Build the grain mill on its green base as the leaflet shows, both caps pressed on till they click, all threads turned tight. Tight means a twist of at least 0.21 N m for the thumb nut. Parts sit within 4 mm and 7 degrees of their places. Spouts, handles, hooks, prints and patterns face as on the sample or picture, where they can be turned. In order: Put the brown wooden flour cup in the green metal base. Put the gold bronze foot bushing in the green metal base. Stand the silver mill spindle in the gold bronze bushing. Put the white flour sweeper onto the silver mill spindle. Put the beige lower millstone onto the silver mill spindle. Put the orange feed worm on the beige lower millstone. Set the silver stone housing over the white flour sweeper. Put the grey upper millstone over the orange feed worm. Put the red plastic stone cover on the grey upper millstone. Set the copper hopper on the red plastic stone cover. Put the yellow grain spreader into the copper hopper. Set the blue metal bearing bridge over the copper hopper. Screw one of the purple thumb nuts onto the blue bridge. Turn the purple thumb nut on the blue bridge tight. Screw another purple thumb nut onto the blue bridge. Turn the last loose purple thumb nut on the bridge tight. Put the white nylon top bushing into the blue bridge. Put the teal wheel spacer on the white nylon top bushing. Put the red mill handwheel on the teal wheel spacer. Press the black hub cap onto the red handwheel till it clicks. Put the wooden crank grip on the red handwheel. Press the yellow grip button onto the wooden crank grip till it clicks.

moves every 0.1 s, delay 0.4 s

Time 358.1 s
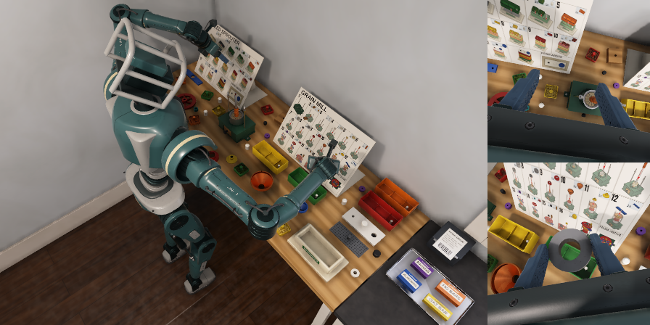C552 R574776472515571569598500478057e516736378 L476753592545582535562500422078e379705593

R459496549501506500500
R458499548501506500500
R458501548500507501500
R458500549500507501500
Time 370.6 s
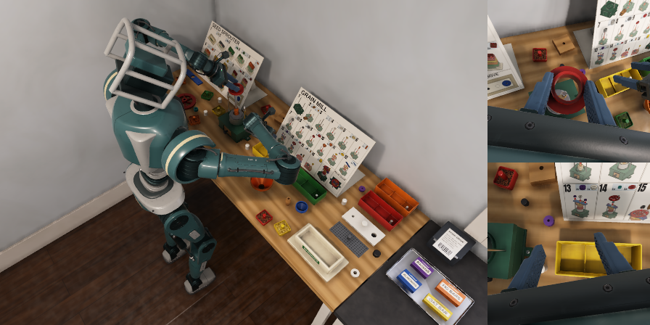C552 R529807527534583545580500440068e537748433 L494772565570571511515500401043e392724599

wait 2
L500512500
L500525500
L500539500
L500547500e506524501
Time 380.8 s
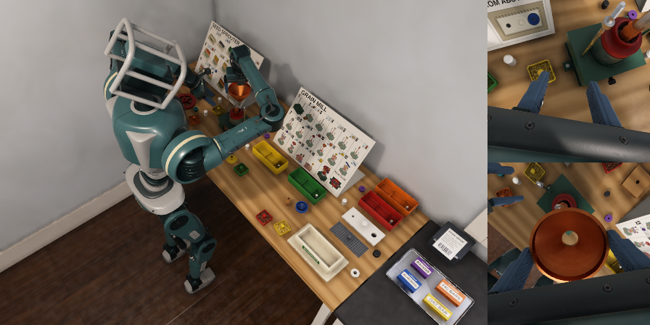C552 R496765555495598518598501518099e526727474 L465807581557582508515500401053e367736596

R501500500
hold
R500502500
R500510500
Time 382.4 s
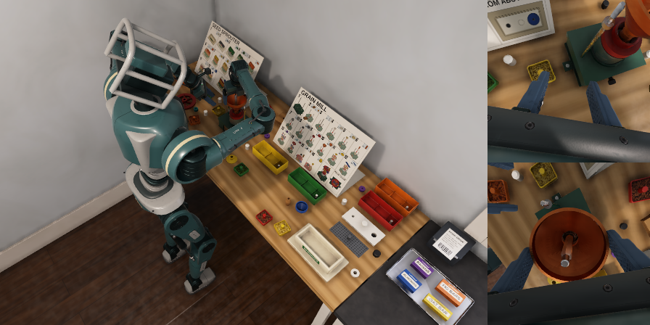C552 R493793566492598518592500540099e518741484 L465807581557582508515500401053e367736596

hold
R500501500
R500502500
R499504500
R499504500
R500504500
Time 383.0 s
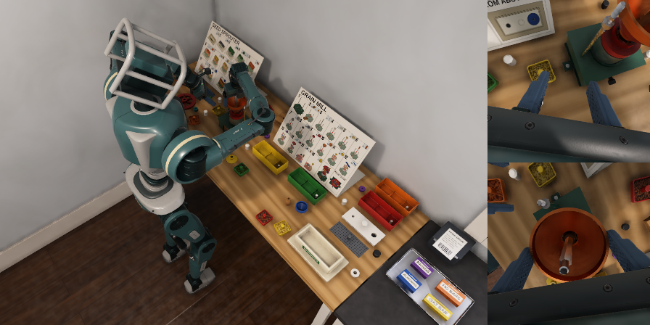C552 R493795566492598518592500540099e518742484 L465807581557582508515500401053e367736596

R500504500
R500504500
R500504499
hold
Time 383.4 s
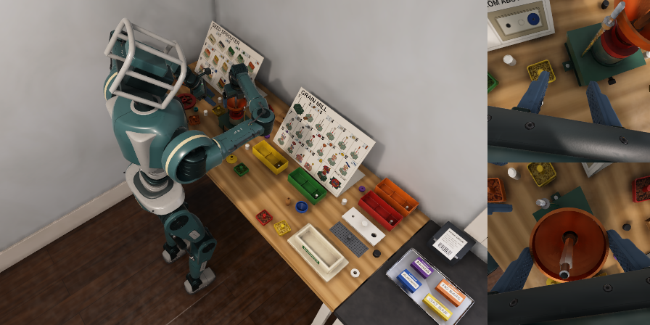C552 R492797566492598518592500539099e518743484 L465807581557582508515500401053e367736596

hold
R500500500
hold
R500501500500500500510
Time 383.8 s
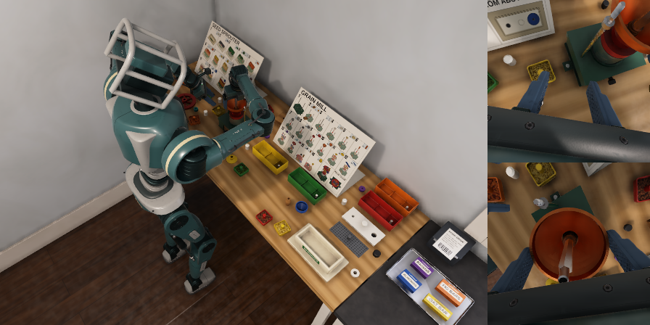C552 R493798566492598518592500539099e518744484 L465807581557582508515500401053e367736596

hold
hold
hold
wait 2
R500488498500500500460 L501500511
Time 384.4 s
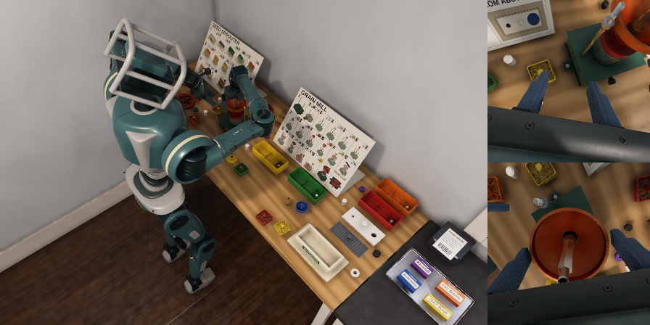C552 R493799566492598518592500539109e518744484 L465807581557582508515500401053e367736596

R498476493500498500460 L503500523
R490475475503490502460 L504500537
R482482454505481505490 L504500544
R478488439507476507490 L504500539
R477494435507474507460 L503499528
R485510437507474507460 L502500515
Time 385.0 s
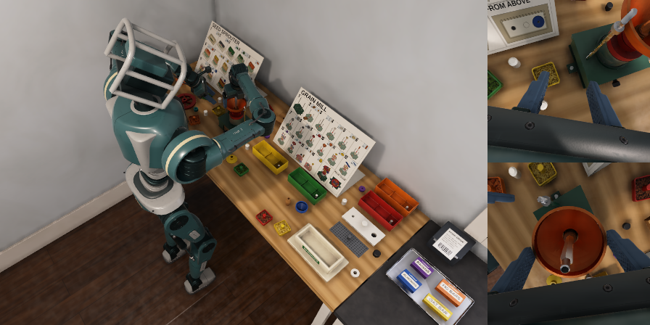C552 R492794564492598518592500540100e519742483 L466807585557582508515500401053e366735596

R495526442506475507460 L501500506
R506543453504479507500
R514553465503483506500
R519558473502485505500
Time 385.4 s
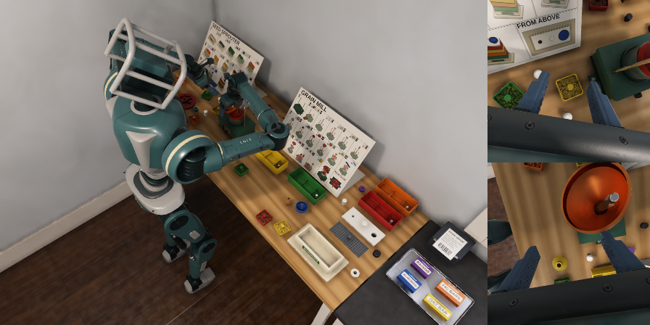C552 R485789542479595523575501566081e531744464 L467808600556582508515500401053e367734596

R520556477502487504500
R516544483502490503500
R511530488501493502500
R506515494501496501500
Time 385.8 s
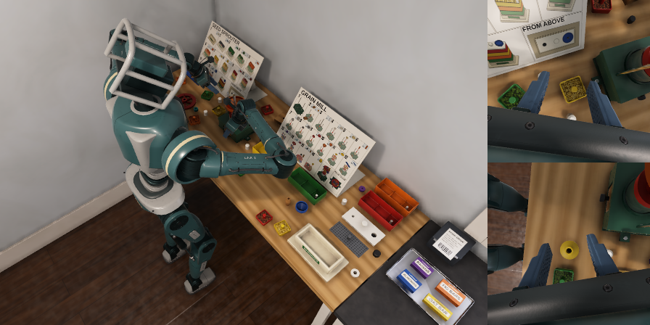C552 R487807521462590521549501587041e534758438 L468808602557582508515500401053e367734596

hold
R500500500500500500500
hold
hold
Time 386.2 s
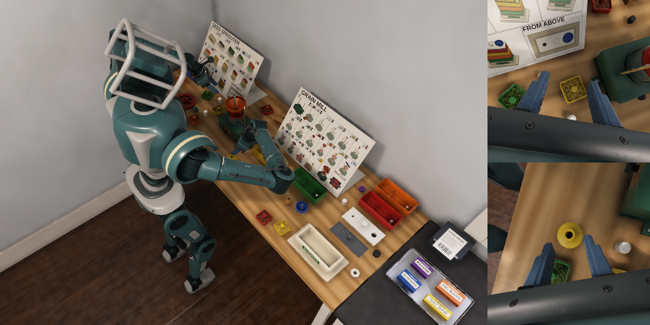C552 R492822515456588518538501593041e533763433 L468808602556582508515500401053e367734596

hold
R495509503
R490519505
R487525505
R489524504
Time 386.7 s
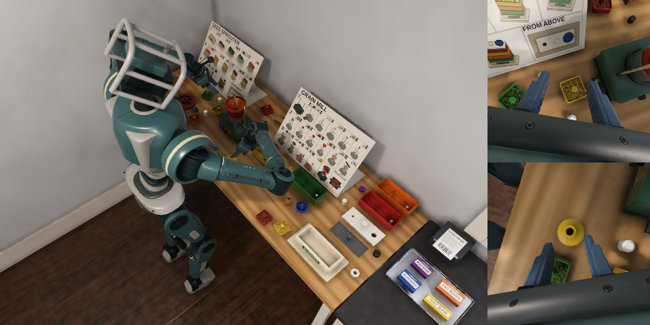C552 R493824515455588517537500593041e533763433 L468808602556582508515500401053e367734596

R490520503
R493515503
R496508502
hold
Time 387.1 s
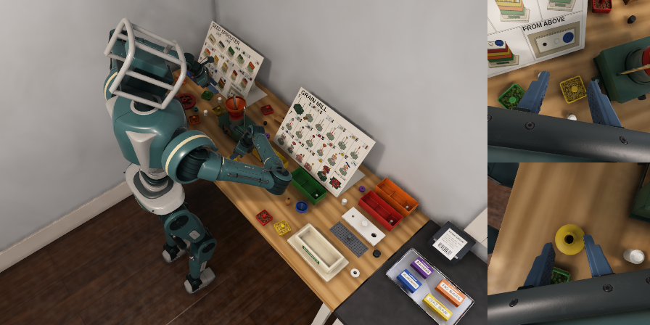C552 R489831516455588517537501593041e531767435 L468808602556582508515500401053e367734596

hold
R500500500500500500460
hold
hold
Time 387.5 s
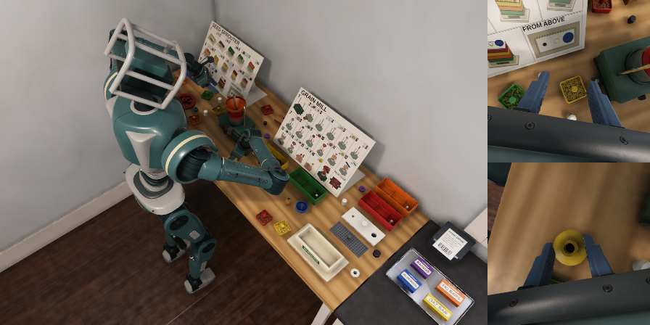C552 R487837517455588517537500593041e529770437 L468808602556582508515500401053e367734596

hold
hold
hold
hold
hold
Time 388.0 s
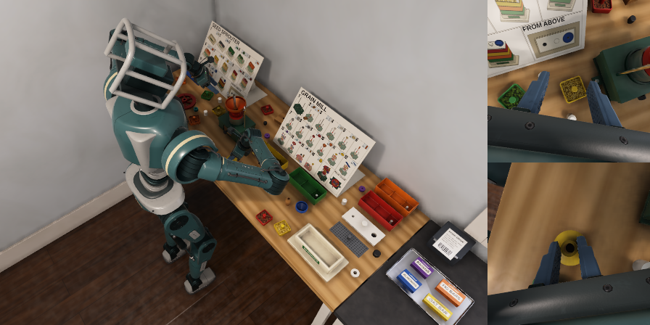C552 R487837517455588517537500593021e529770438 L468808602556582508515500401053e367734596

R500489500e504491501
R500477503500502500500e506487501
R501464513500511500500
R502457523500521500500
R504451532500530500500
R504448537500534500500
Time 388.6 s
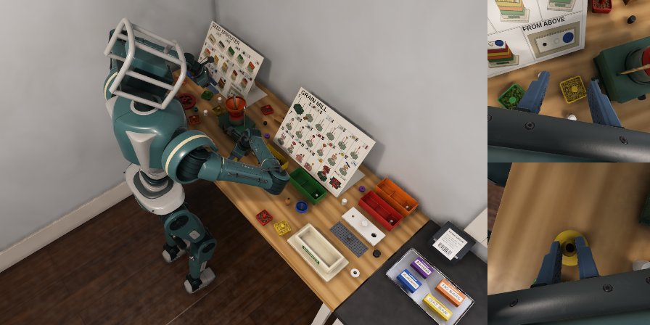C552 R487835517455588517537501593020e530769438 L468808602556582508515500401053e367734596

R504446539500536500500
R504445538500536500500
R505445537500536500500
R506446537500536501500
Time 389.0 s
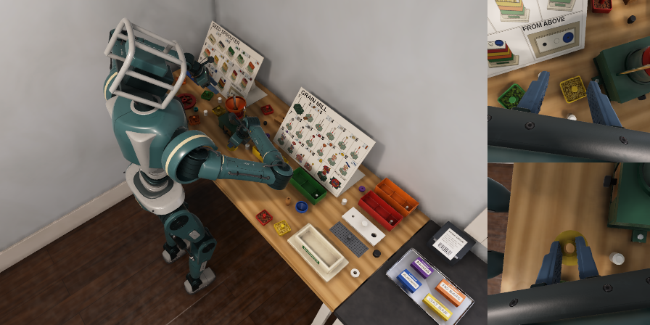C552 R487818526462588528560500580020e532763439 L468808602556582508515500401053e367734596

R506448536501535501500
R505451532501533500500
R504462525500526500500
R503474517500518500500
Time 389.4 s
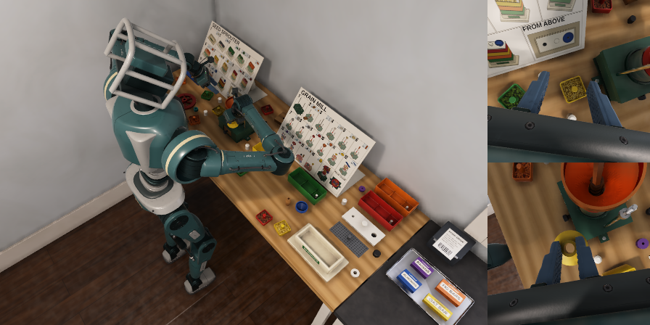C552 R489796541481588543591500541020e533754451 L468808602556582508515500401053e367734596

R502487508500509500500
hold
R500500500
hold
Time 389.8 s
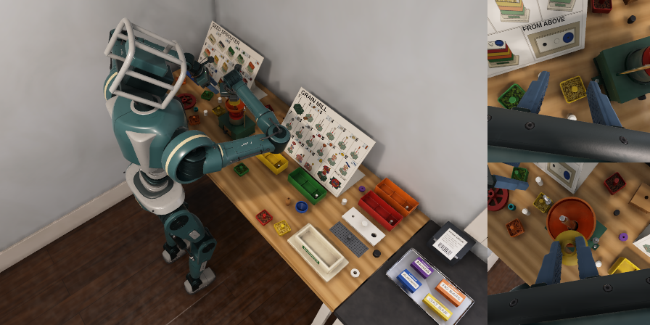C552 R492775555503588548600500494020e529742468 L468808602556582508515500401053e367734596

hold
hold
R499501510502500499500e497496506
R497502520503500497500
R496503521503500496500
